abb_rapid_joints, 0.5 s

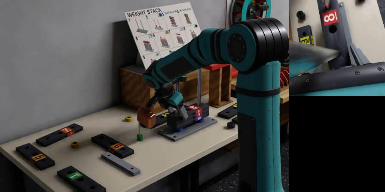R joints 12 2 116 -37 56 -85, 640 -232 89, 8 -53 -85, -100 -7 -5, 68. Camera -451 761 719, 74 -57 -35, -61 -79 -3
MoveAbsJ [11.5,1.6,115.9,-37.1,56.2,-84.9], vmax, fine, tool0;
g_MoveTo 67.9;

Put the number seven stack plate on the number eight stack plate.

MoveAbsJ [6.6,1.2,112.8,-35.2,62.4,-82.2], vmax, fine, tool0;
g_MoveTo 64.9;
